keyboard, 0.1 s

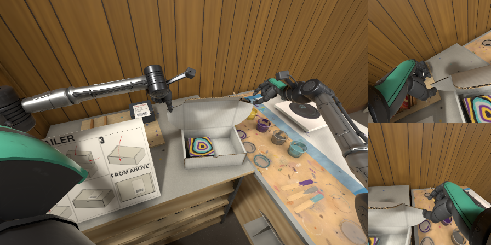R 282 368 549, -46 82 33, 22 -26 94, 19, tips 15 23 124, 15 71 126, 6 44 74, -10 40 66, -21 39 59. L -68 378 518, 15 98 15, 32 10 -94, 18, tips 15 -24 124, 15 -70 125, 6 -44 74, -10 -40 66, -21 -39 60. Base. Head 29 40. Camera 603, -1 67 74, 100 2 0

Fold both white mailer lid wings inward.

R> a4 f9 s1 e1 x1 L> d2 f9 w1
